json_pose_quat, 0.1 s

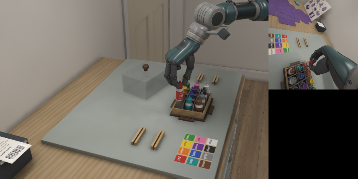R 457 -161 130, -1 3 -100, 70 72 1, 11, tips 15 34 124, 24 60 125, 6 60 125, -10 42 58, -22 41 53. Base. Camera 222 691 596, 37 -79 -48, -92 -40 -5
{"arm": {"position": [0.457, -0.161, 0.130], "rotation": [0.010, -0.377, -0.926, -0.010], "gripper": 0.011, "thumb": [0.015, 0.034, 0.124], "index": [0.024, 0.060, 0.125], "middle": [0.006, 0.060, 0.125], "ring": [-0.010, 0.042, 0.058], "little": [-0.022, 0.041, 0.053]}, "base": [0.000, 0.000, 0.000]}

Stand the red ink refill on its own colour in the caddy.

{"arm": {"position": [0.457, -0.162, 0.129], "gripper": 0.000, "thumb": [0.016, 0.039, 0.122], "index": [0.023, 0.056, 0.124], "middle": [0.006, 0.058, 0.124], "ring": [-0.010, 0.041, 0.059], "little": [-0.021, 0.041, 0.053]}}
